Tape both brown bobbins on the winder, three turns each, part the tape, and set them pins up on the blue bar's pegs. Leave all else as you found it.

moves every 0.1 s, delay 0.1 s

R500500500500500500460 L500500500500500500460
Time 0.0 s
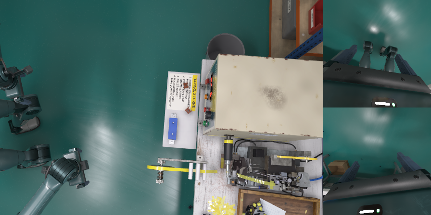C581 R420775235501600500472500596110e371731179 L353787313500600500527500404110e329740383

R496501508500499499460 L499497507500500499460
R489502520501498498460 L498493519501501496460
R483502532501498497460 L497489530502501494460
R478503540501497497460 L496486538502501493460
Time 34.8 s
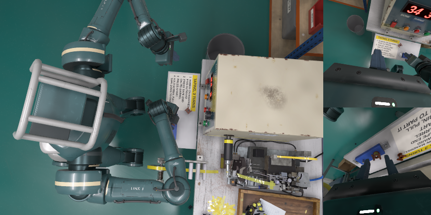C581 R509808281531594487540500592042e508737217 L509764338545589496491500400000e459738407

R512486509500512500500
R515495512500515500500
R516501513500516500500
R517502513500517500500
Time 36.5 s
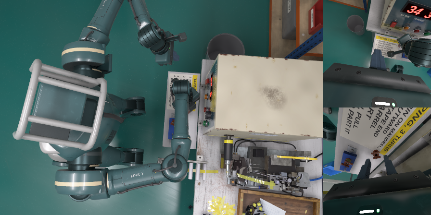C581 R526811295522594475575500566034e507742235 L509764338545589496491500400000e459738407

R500514500
R499508500
R500503500
hold
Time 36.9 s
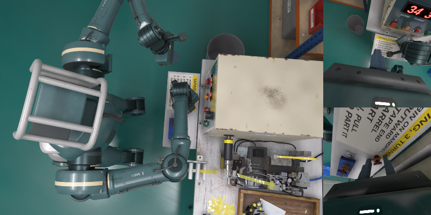C581 R526816295523594476574499567034e507745235 L509764338544589496491500400000e459738407

R500500500
R500500500500500500493
hold
R500500500500500500493
R500500500500500500493
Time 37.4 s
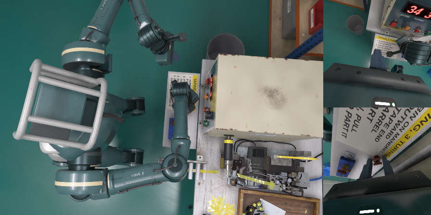C581 R526816295523594476574499567027e507745235 L509764338545589496491500400000e459738407

hold
R500499500500500500493
hold
R500500500500500500493
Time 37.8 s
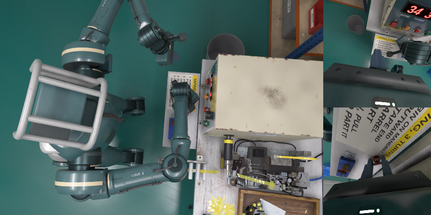C581 R526816295523594476574499567024e507745235 L509764338545589496491500400000e459738407

R500499500
R500489500
R499478499
R497468495503501501500
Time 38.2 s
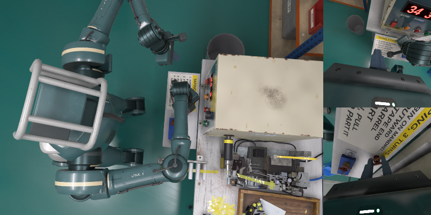C581 R526813295523594476574499567024e507744235 L509764338544589496491500400000e459738407

R494461491507503503500
R490458485511505504500
R487457480514506505500
R486457478515507505500
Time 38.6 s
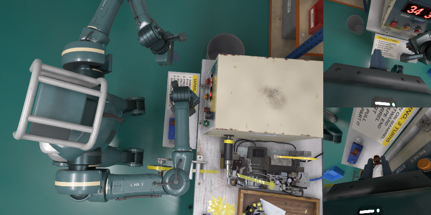C581 R522796290518598488577494563024e508736224 L509764338545589496491500400000e459738407

R486457477515507505500
R488460475515507506500
R491464471516507506500
R495471465516507506500
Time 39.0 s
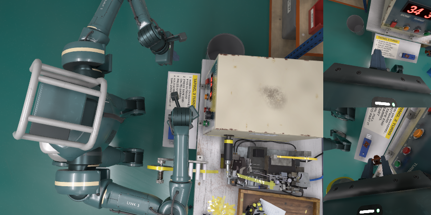C581 R517778279510599509584487552024e505731202 L509764338545589496491500400000e459738407

R498478460516507506500
R501483456516506506500
R503486454515506505500
R504488453515506505500
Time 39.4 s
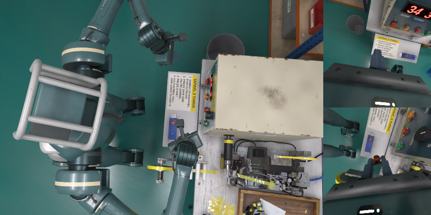C581 R517768261504594533590483540024e494735177 L509764338545589496491500400000e459738407

R506489453515506506500
R511491454516506506500
R517494458516506505500
R524498462515506505500
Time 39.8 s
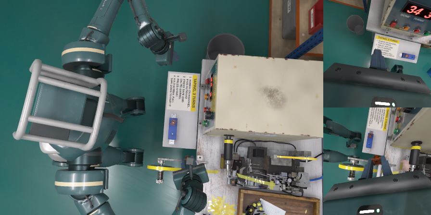C581 R521763241500584554595483527024e476742158 L509763338545589496491500400000e459738407

R531502464515507505500 L501500498
R536505466515507505500e493506496 L504501488500501498500
R537507468515506505500 L507501477499502496500
R539507468516506505500 L509501469499503494500
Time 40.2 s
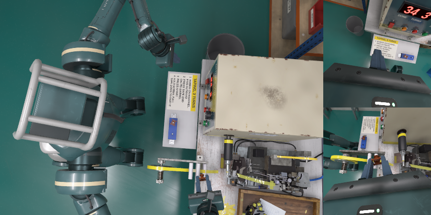C581 R535764225500569572598486514024e469746153 L511764335546589496490500401000e462738406

R538509471516507505500 L511502464499503494500
R534515481515507505500 L511502462499503493500
R530522493514506505500 L511502462499503493500
R524527504513506504500 L511501463499503494500
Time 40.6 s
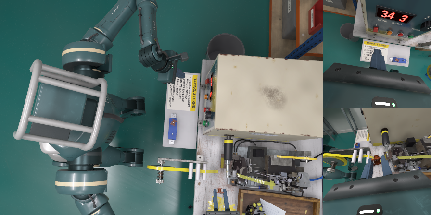C581 R551769215502550587600492502024e474751157 L515764319555583492485500401000e476738397

R519528511512505504500 L510501465499503494500e527497473
R513523511509504503500 L508501472499503494500e519498479
R509516509506503502500 L506501479499502496500e513498486
R504508505503502501500 L503501489e507499492
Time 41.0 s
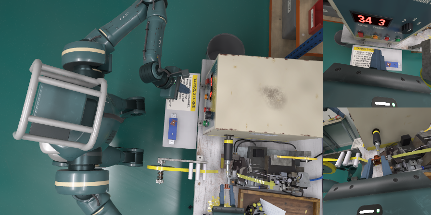C581 R558780219506536593600498494024e479759162 L519765305561579489481501402000e488737386

R502503502 Le502501498
hold
L500500500
hold
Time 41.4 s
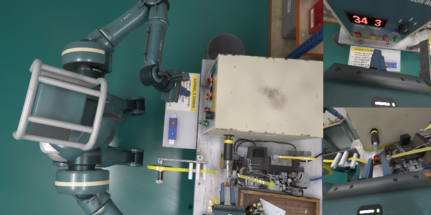C581 R559782220507534594600499493024e480761164 L520765303561578488481500402000e490738383

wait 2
R500500501
R500500503
R500501505
R500501506
R501501505
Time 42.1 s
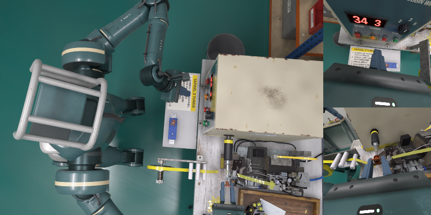C581 R559782221507534594600499493024e480761164 L520765303561578488481500402000e490737383

R501501505
R500502505
R500502504
R501503503
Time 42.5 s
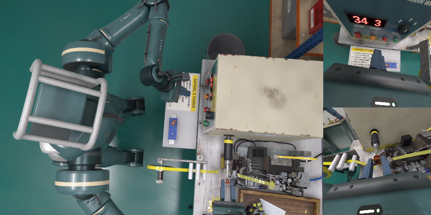C581 R559782223507534594600499493024e480762164 L520765303561578488481500402000e490737383

R501503504
R500504504
R500504504
R500503504
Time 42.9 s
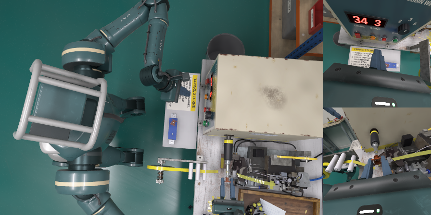C581 R559784225507534594600499493024e480762164 L520765303561578488481500402000e490737383

hold
R500500499
hold
R500501499500500500500
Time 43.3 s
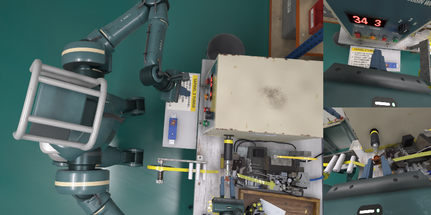C581 R559784226507534594600499493024e481763165 L520765303561578488481500402000e490738383

hold
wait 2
R500501500
R500501502
R500501505
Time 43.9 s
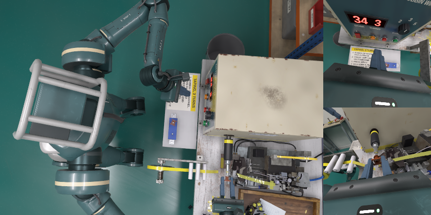C581 R559784226507533594600499493024e481763165 L520765303561578488481500402000e490737383

R500501507
R501501507
R501501508
R500501507
